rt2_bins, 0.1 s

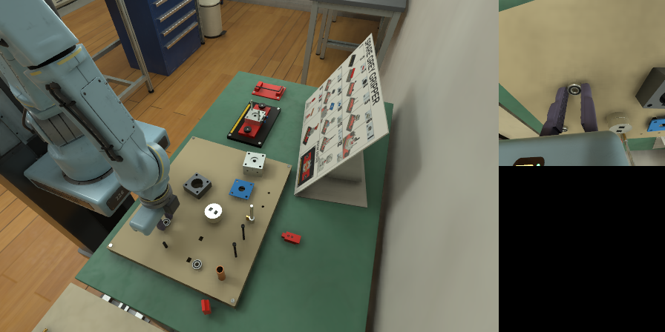R 391 -82 17, 0 -1 -100, -1 100 -1, 21. Base. Camera 712 -303 602, -26 58 -77, 92 38 -2

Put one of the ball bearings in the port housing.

0 128 129 134 128 128 128 255 128 128 128
